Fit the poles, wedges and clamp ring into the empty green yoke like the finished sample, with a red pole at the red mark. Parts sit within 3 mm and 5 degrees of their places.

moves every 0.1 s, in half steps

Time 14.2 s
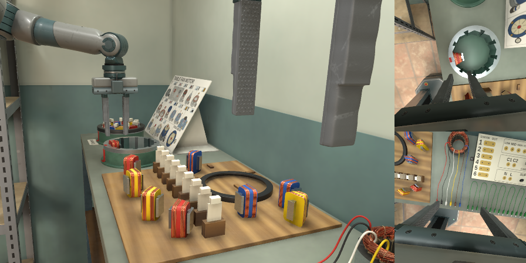C512 R518515323500600500536500407128e521457239 L440558492500600500593500537044e356476498

L560496357500534500500
L562500355500536500500
L562502355499536502500
L562502355500538500500
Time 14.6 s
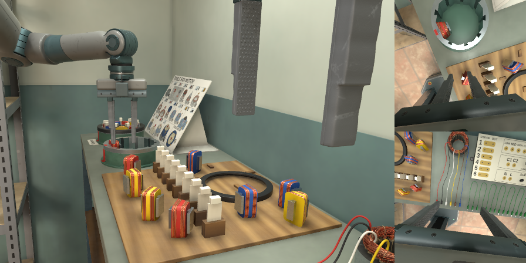C512 R518515323500600500536500407128e521457239 L450558467500600500599500517044e370495493

L559502356500538500500e618572465
L559502356498538499500e626542474
L560500357498538499500e636520479
L560502357497536500500e647504477
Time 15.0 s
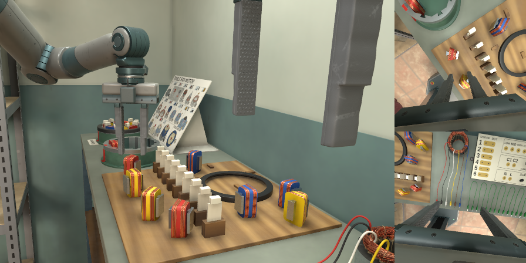C512 R518515323500600500536500407128e521457239 L461558442500600500600500494044e391505488

L560502357499536502500e653496472
L557502357499534502500e655492460
L555502363500530500500e648494450
L548500380498524499500e621502445
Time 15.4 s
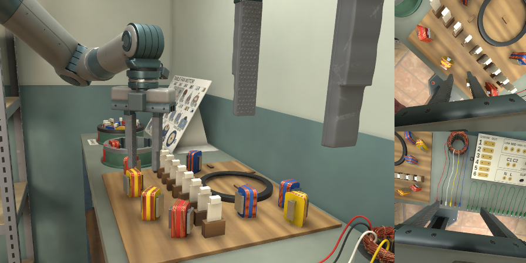C512 R518515323500600500536500407128e521457239 L472559418500600501596500473044e418505481

L537500407498518499500e595500452
L521498443e558496471
hold
L499498494
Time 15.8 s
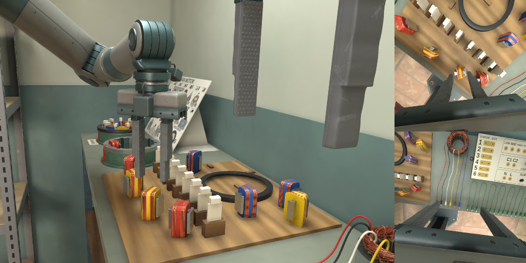C512 R518515323500600500536500407128e521457239 L477559405500600500594500466044e431504475

hold
hold
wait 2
L499500502
hold
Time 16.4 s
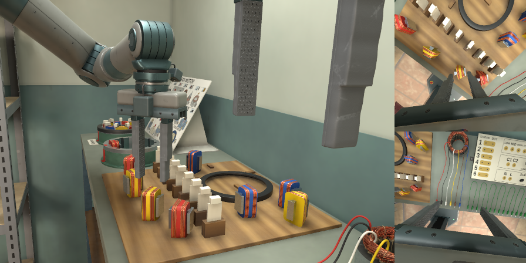C512 R518515323500600500536500407128e521457238 L477559405500600500594500466044e431504475

hold
hold
L498516499
L497534498
L497544498
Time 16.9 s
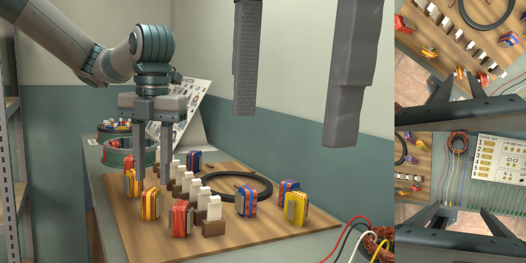C512 R518515323500600500536500407128e521457238 L477562405500600500594500466044e430506475

L497538498500500500500
L498526499
L498514499500500500460
L498506499500500500460
